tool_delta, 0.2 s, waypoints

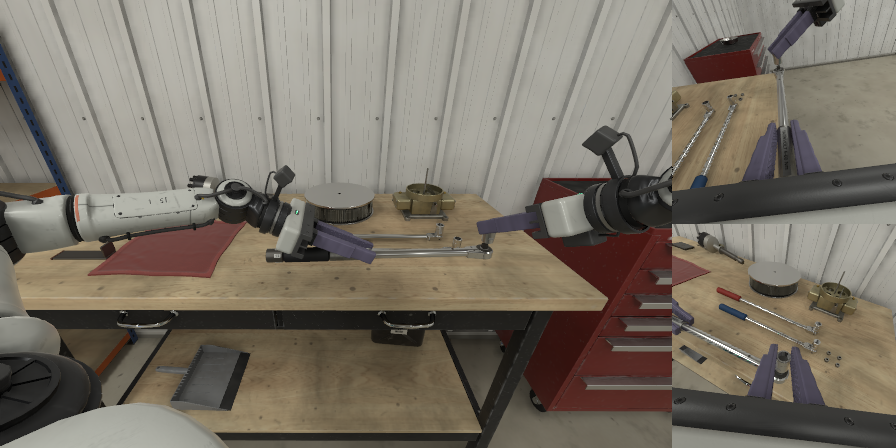R 289 235 453, -31 55 78, 93 0 37, 20. L 59 287 446, 91 41 3, 3 0 -100, 21. Camera 420, 0 45 89, 100 0 0

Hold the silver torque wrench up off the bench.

R494499503500500499480 L502501499500501500479
